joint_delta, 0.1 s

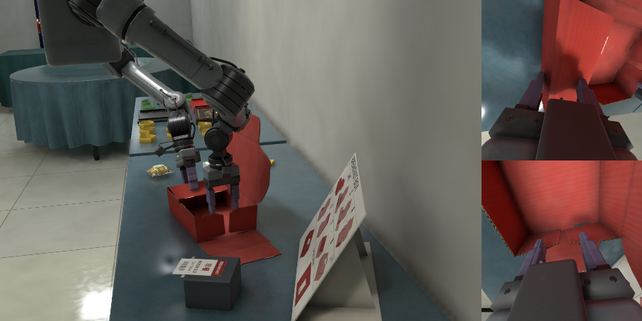R joints 50 22 -97 89 -65 -37 56, 335 -73 874, 1 0 -100, 100 9 1, 62. L joints 20 50 -68 100 -41 -23 114, 294 168 858, 3 -39 -92, 8 -92 39, 58. Torso joints 628. Base. Camera -50 -1519 1479, 28 91 -30, 95 -31 -4

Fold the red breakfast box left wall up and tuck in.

R495498497480515510482502 L520448481484441381549503 T499 B500500500
